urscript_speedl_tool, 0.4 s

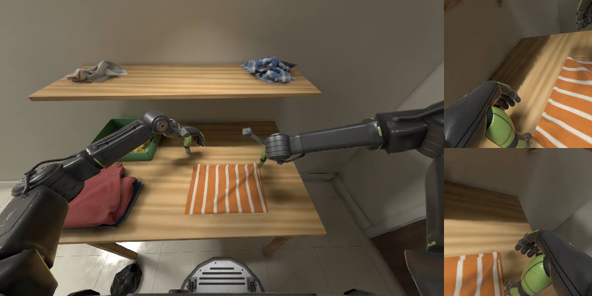R 174 477 397, -13 99 10, 57 -1 82, 61, tips 15 9 125, 21 84 126, 4 85 126, -13 85 122, -27 87 109. L -116 479 463, 14 99 -9, -57 0 -82, 61, tips 15 -9 124, 21 -84 126, 4 -84 125, -13 -85 122, -28 -87 109. Base. Head 0 46. Camera 606, 0 72 70, 100 0 0

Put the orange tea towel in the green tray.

speedl(in_tool([0.005, 0.006, 0.005, 0.01, 0.00, 0.00]), a=5) # right
rq_move(93) # right
set_thumb([0.000, 0.000, 0.000]) # right
set_index([0.000, 0.000, 0.000]) # right
set_middle([0.000, 0.000, 0.000]) # right
set_ring([0.000, 0.000, 0.000]) # right
set_little([0.000, 0.000, 0.000]) # right
speedl(in_tool([-0.006, -0.006, 0.004, -0.01, 0.00, 0.00]), a=5) # left
rq_move(95) # left
set_thumb([0.000, 0.000, 0.000]) # left
set_index([0.000, 0.000, 0.000]) # left
set_middle([0.000, 0.000, 0.000]) # left
set_ring([0.000, 0.000, 0.000]) # left
set_little([0.000, 0.000, 0.000]) # left
set_base([0.001, 0.000, 0.000])
set_head([0.00, 0.00])
